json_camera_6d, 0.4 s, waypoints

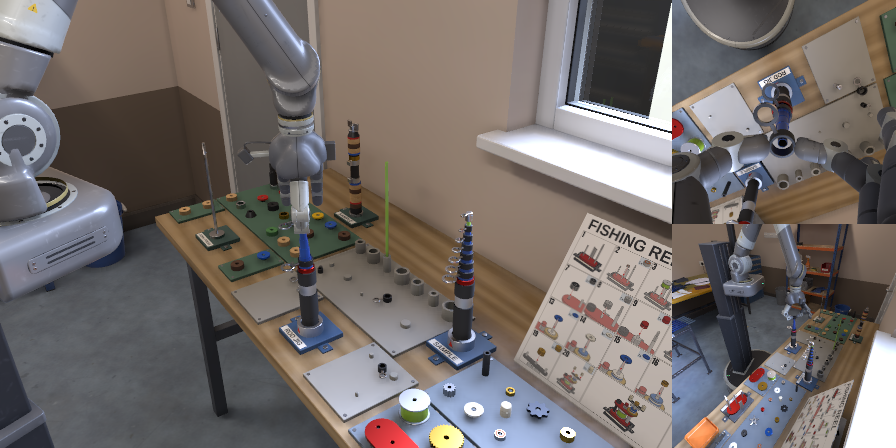R -62 -5 1128, 3 88 48, -5 -48 88, 22, tips 0 -25 158, 30 101 174, 0 20 159, -30 98 175. Base. Camera 763, -4 -89 -46
{"arm": {"position": [-0.062, -0.005, 1.128], "rotation": [-0.998, 0.048, -0.030, -0.049, -0.476, 0.878], "gripper": 0.022, "thumb": [0.000, -0.025, 0.158], "index": [0.030, 0.101, 0.174], "middle": [0.000, 0.020, 0.159], "ring": [-0.030, 0.098, 0.175]}, "base": [0.000, 0.000, 0.000]}

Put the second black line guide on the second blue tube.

{"arm": {"position": [-0.060, 0.034, 1.148], "rotation": [-0.998, 0.048, -0.040, -0.057, -0.468, 0.882], "gripper": 0.007, "thumb": [0.000, -0.022, 0.156], "index": [0.030, 0.101, 0.174], "middle": [0.000, 0.015, 0.158], "ring": [-0.030, 0.098, 0.175]}, "base": [0.000, 0.000, 0.000]}
